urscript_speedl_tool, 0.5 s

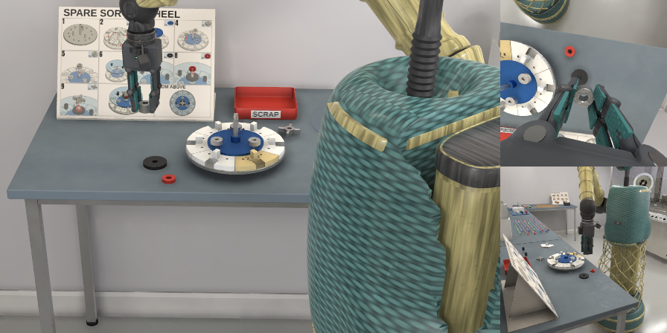R -229 787 1773, 2 100 -1, -99 2 14, 28. Base. Camera 958, 1 47 88, 100 -2 0

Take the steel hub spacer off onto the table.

speedl(in_tool([0.044, 0.121, 0.153, 0.00, 0.00, -0.31]), a=5)
rq_move(255)
set_base([0.000, 0.000, 0.000])
